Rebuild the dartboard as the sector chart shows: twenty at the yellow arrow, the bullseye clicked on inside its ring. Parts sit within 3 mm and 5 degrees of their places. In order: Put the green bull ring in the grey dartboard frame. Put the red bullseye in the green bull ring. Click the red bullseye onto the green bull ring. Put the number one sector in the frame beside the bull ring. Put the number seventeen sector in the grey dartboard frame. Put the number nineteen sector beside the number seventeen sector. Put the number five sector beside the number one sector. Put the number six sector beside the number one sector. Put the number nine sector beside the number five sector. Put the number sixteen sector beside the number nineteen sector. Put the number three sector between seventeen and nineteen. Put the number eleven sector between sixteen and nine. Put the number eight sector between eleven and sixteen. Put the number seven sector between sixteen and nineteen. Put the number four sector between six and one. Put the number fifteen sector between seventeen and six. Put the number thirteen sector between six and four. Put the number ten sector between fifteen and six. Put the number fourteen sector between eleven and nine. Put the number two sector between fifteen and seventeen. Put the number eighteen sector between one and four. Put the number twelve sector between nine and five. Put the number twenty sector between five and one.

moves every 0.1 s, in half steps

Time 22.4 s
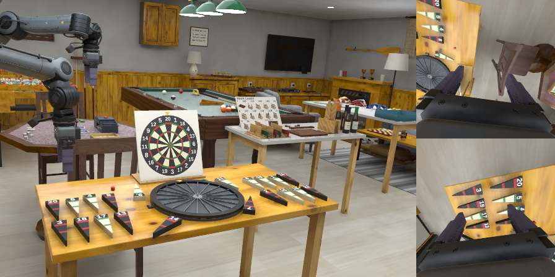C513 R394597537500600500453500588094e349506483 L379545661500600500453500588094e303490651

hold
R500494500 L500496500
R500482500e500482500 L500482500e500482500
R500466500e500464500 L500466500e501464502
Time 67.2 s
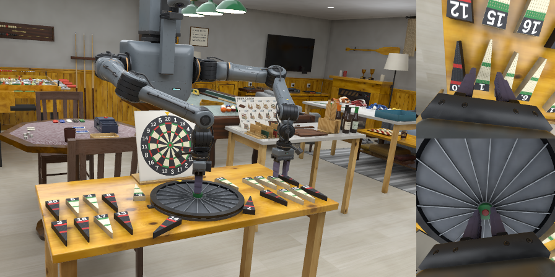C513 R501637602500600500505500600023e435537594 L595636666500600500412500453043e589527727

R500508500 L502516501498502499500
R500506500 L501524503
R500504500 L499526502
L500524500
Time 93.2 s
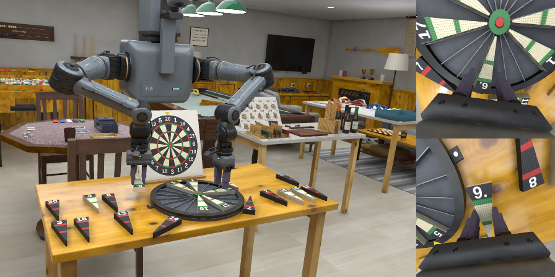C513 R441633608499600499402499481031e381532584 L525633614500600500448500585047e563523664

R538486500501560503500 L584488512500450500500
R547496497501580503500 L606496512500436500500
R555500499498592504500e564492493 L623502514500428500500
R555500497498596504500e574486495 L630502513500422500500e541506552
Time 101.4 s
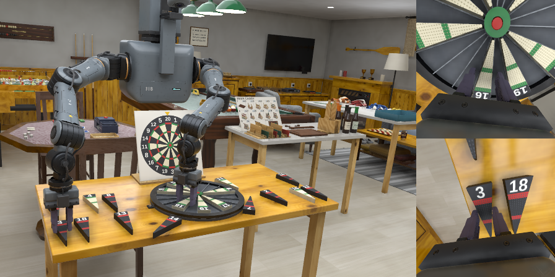C513 R398642518503600495588500547031e378537585 L490640581501600501590500456045e516548644

R500488500500500500496 L500492500
R500476500 L500482500
R502460501500498500500 L502470501500502500500
R509452505499494502500 L504464506500506500497
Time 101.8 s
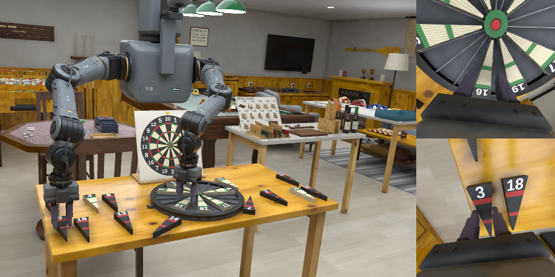C513 R398637519503600495588500548031e376534585 L490637581501600500589500455045e518547644

R526456511499480502500 L514468521500520500500e552474504
R547470522499464502500 L527476539500534500500e574464509
R571486537501446503500e511470497 L542490562502552501500e595456522
R592496548500430504500 L550498582502568501500
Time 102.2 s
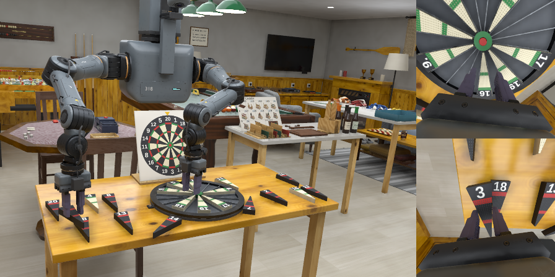C513 R408630523502600495572502569031e375527585 L496631589501600500575499434042e533539647

R608500553500420504500 L560500594502578501500
R610502557500414504500 L561500596502582501500
R612500558500412504500e557480489 L562500597502584501500
R612498558500412504500e567478492 L562502597502586501500
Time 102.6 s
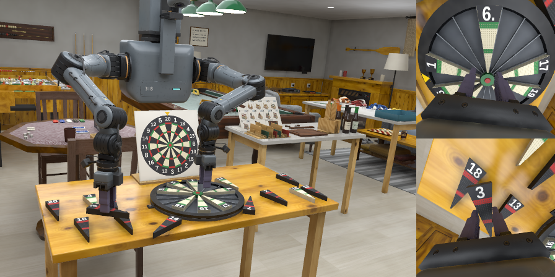C513 R432630536502600496515504599031e385523583 L509631610501600500523500403042e556535659

R613500556500414504500e570496495 L565500596502586501500e580472568
R612500558500414504500 L562502597502584501500e573470571
R614500559501412503500 L562506597500584500500
R613500556501412503500 L562514595500582500500
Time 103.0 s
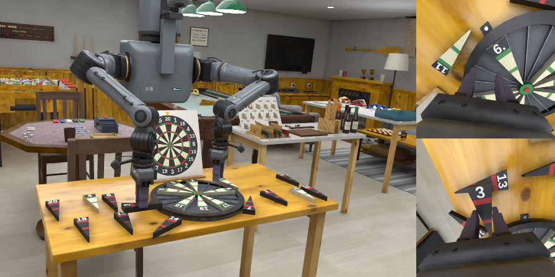C513 R457630549501600497450503587031e402522583 L523632632501600500459500409042e572529674

R613502556501414503500e588504509 L554516584502572501500
R612500558499414502500e589506519 L542516567502558501500
R612500558499412502500 L529514544500542500500
R613500556499412502500e598504532 L519510528500526500500
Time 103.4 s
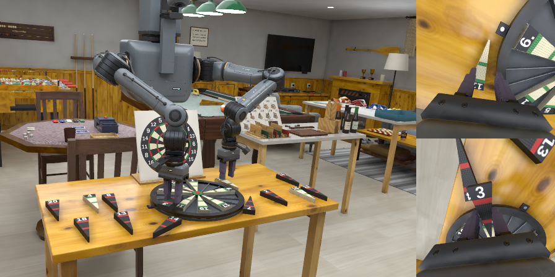C513 R482630562501600498407502537031e422522587 L532635647500600500423500436042e580528688

R613500556499412502500e600510542 L509506514
R609500556499416502500e597516548 L503502504500502500500
R597502548499426502500e586518551
R577506542499438502500e571520546
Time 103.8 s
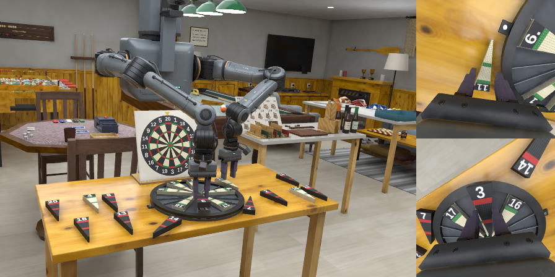C513 R505631574501600498403500475031e443525598 L534636649500600500420500440042e581528689

R553498527500458500500e544520532
R534496513500476500500e527516523
R512502506500488500500e513512509
R503502504e502504501
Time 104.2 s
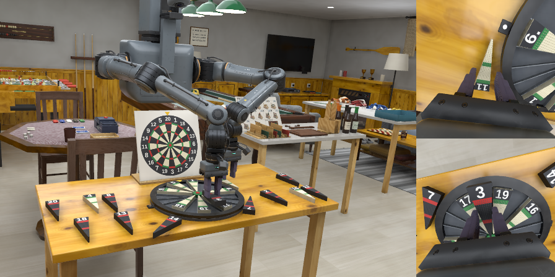C513 R514631578501600499411500454031e450529603 L533636649500600500420500440042e581528689

hold
hold
R500510500 L500500500
R500522500502502501500 L500504500
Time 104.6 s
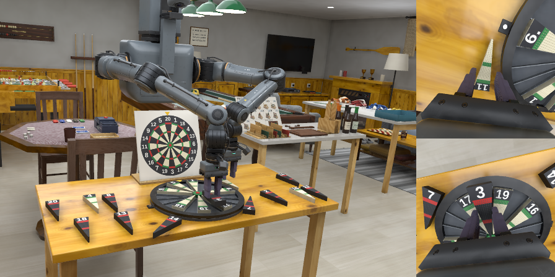C513 R514632578501600498411500454031e450529603 L533636649500600500420500440042e581528690

R498528504 L499508502
R497524505 L500510500
R493516510 L500514500500502500500
R493508514 L500516500
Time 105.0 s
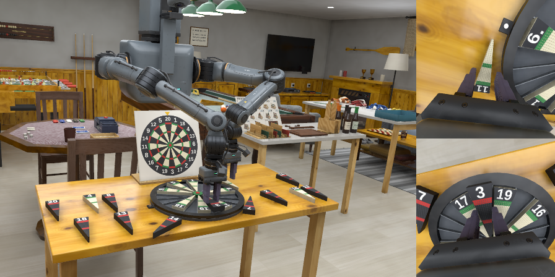C513 R513637579500600499411500454031e451533604 L533638649500600500420500440042e581530689

R494502512 L500518500
R495500511 L500518500
L500514500
R500502500502500501500 L500510500
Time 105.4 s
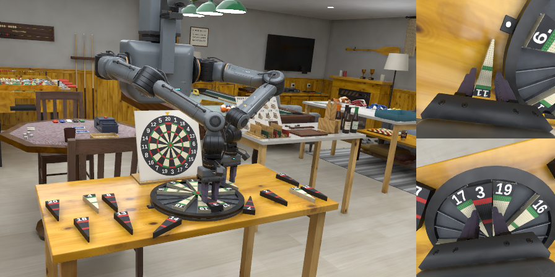C513 R511637581500600499411500454031e449532602 L533642649500600500420500441042e580532689

R504504497504500505500 L500508500
R501504498506500505516 L500506500500500500485
R501502498
hold
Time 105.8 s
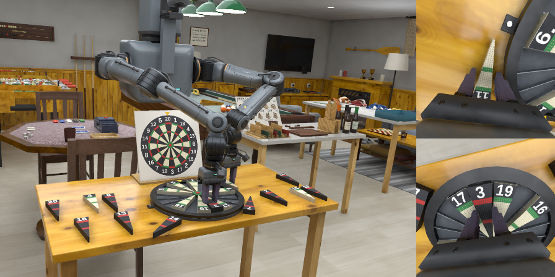C513 R512638581498600502411499454031e452534605 L533643649500600500420500441042e580533688

hold
hold
hold
R500498500 L500498500
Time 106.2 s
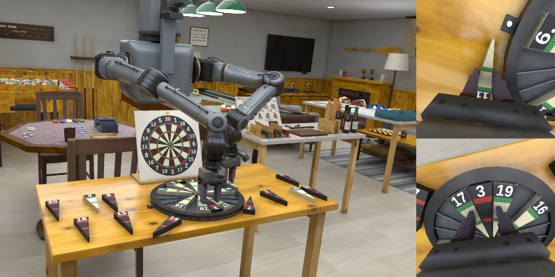C513 R512638581498600502411499454047e452534606 L533643649500600500420500441031e580533688

R500492500 L500488500500500500496
R496488500500500500497 L501476498
R479480501 L499462497500498500500e504472502
R458474499 L492452494500494500500
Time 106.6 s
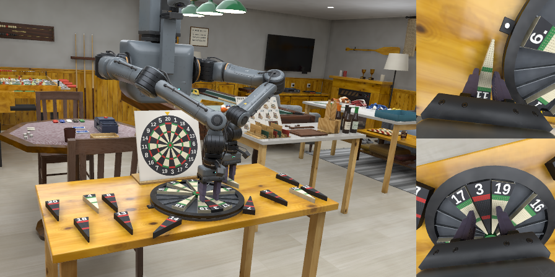C513 R510635581498600502411499455047e449531603 L533638649500600500420500440031e581529689

R429476497499500497500 L476458476500484500500
R403484500 L458470458499472502500
R379492499498500499500 L436484436501458503500
R372496499496500498500 L422496420501444503500
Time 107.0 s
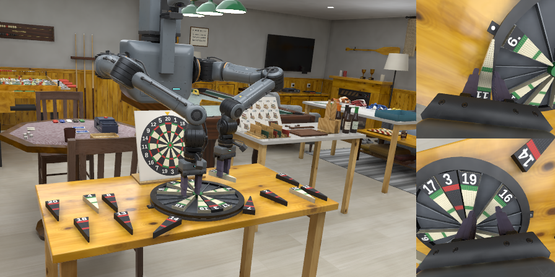C513 R490631581499600501411500454044e427524589 L525631640499600500434499425031e576527680

R363500499496500498500 L406502407500436504500e427522406
R362502501 L400500401498432504500
R365502500498498499500 L399500399498430504500
R365502500496498498500 L403500401500430504500
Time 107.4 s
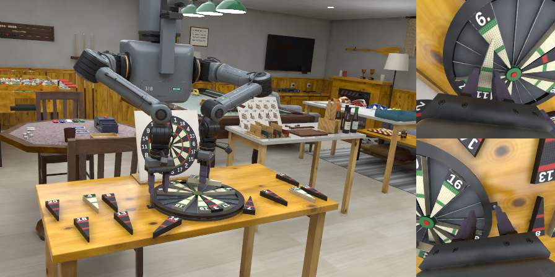C513 R460631580501600498411500454044e399520583 L504632618497600498480498402031e559533661

R364508502e356514509 L401500400502430505500
R369512500498500499500e358522522 L404500403500432504500
R385516501498500499500e377526529 L415502416501440503500
R408516500498500499500e403520531 L432502431501452503500
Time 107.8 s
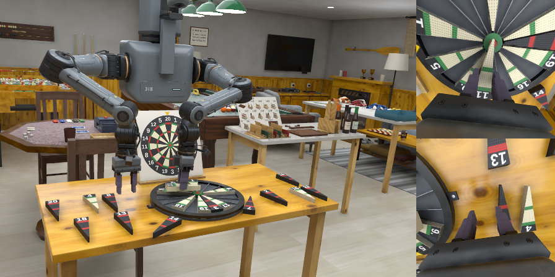C513 R432633580502600496411500454044e369524587 L483632597495600498530499405031e536539648

R435516500 L456500450501466503500
R460510500 L474500471499480502500
R484504501 L491500486
hold
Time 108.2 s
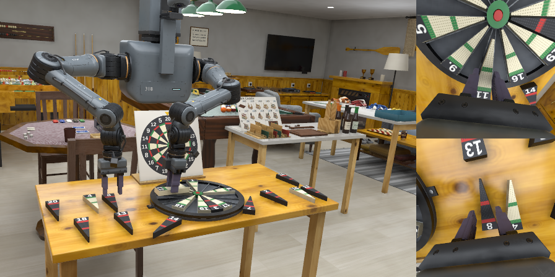C513 R422636580502600495411500454044e359526590 L476632590494600497546500411031e526540644

L500500500500500500500
hold
R500500500498500499500 L500502500
R501502498 L499512497
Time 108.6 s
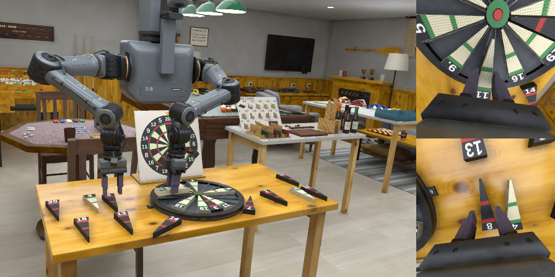C513 R422636580503600495411500454044e359526591 L476632589494600497546500411031e526541644

R498504499 L499522497500498500500
R498506499 L502526501
R500510500 L505524503
R500512500 L512516504
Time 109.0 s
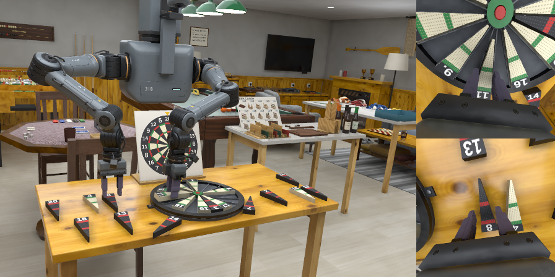C513 R422637580503600495411500454044e359526590 L477638590494600497547500412031e525543645

R501514498 L517508506
R501516498 L514504507
R500516500 L511502505
R498512499 L505502503
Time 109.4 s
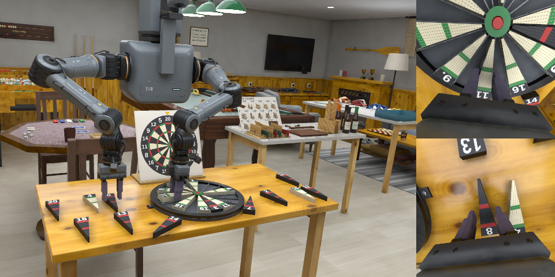C513 R422641580503600495411500454044e360528590 L480639591494600497547500412031e528544646

R500510500 L500504500502500496500
R500508500 L496508498505500491500
R498504499500500500484 L496510498505500489515
L498506499504500493500
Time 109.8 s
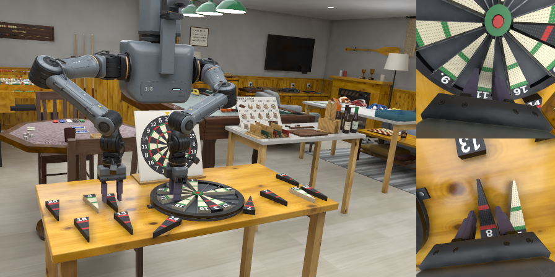C513 R422642580503600495411500454044e360529590 L479640591499600500547500412031e522544644

hold
hold
hold
hold
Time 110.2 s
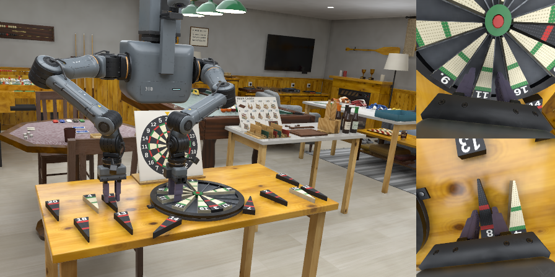C513 R422642580503600495411500454031e360529590 L479640591500600500547500412046e521544644

R500498500
R500488500 L500492500
R502476501500500500496 L500482500
R503462499500498500500 L503470499
